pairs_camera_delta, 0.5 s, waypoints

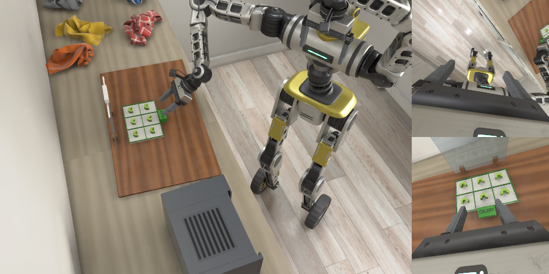R -168 -127 1698, -73 56 38, -25 -75 61, 64. L 325 -242 1178, 0 63 78, -78 -48 39, 110. Base. Camera 1330, 0 -63 -78

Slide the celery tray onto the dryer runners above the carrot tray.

R: position x=-9 y=+13 z=+33 rotation rx=+0.0 ry=-0.6 rz=-0.1 | L: position x=+0 y=+0 z=+0 | base forward=+0 left=+0 turn_left=+0.0
